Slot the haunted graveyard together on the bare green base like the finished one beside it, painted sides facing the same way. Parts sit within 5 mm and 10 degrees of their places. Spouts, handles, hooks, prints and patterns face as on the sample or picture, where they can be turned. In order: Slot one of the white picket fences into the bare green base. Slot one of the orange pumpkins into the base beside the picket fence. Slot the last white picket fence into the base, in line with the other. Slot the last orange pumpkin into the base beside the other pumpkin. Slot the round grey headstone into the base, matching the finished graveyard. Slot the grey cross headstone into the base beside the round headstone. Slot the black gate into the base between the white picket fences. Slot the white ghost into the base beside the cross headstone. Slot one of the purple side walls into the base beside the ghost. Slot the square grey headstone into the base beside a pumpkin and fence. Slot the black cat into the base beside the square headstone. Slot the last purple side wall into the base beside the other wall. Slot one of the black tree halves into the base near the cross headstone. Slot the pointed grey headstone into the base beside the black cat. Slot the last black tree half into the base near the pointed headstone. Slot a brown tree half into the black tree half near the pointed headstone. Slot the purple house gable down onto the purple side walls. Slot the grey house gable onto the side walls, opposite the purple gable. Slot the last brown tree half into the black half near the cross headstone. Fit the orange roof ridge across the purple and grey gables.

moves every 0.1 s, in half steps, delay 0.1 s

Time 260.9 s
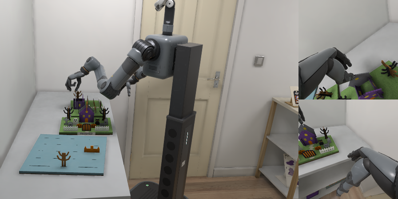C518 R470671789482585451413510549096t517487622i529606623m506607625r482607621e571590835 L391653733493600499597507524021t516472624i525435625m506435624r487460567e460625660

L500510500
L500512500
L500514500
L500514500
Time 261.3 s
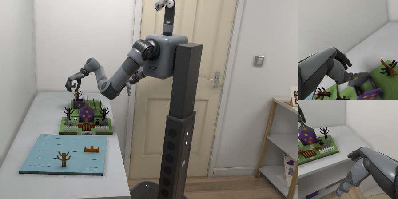C518 R470671789482585451413510549096t517487622i529606623m506607625r482607621e571590835 L391655733492600499597508524020t517471623i525435625m506435624r487460567e460625660

L500516500
L499516499
L499516499
L500516500t501502501
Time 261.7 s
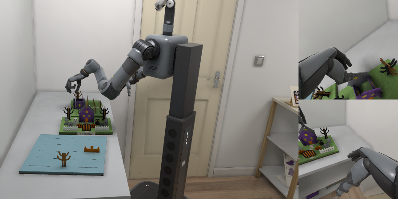C518 R470671789482585451413510549096t517487622i529606623m506607625r482607621e571590835 L391657733493600499597507524020t516471623i525435625m506435624r487460567e461626660

L500516500
L499516499
L499516499t501503501
L499514499
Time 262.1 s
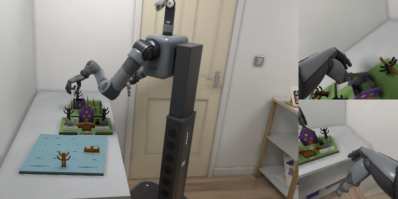C518 R470671789482585451413510549096t517487622i529606623m506607625r482607621e571590835 L391659733493600499597507524020t517471624i525435625m506435624r487460567e461626660

hold
hold
L500494500e493496496
L500476497
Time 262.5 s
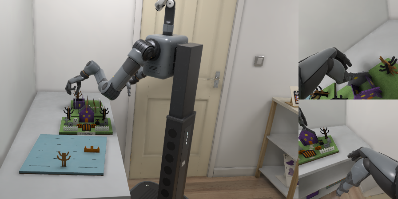C518 R470671789482585451413510549096t517487622i529606623m506607625r482607621e571590835 L391659733493600499597507524020t517472624i525435625m506435624r487460567e461626660

L500454486t500502500
L506440469500498500500t499499499
L514448438500490500500
L518464408500484500500
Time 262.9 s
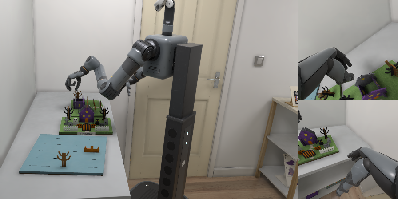C518 R470671789483585451413511549096t517487622i529606623m506607625r482607621e571590835 L391651730493600499597507524022t517474624i525435625m506435624r487460567e460625658

L520480395500478500500e532498436
L518490394499476499500
L518498394499476499500
L520502392499474499500
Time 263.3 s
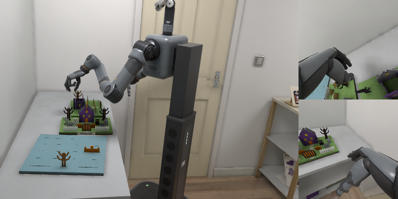C518 R470671789482585451413510549096t517487622i529606623m506607625r482607621e571590835 L396645705493600498591507540021t517472623i525435625m506435624r487460567e467625645

L521502394499474499500
L521502394499474499500e549492448
L518502394500474500500e551488449
L518504394500474500500e554490455
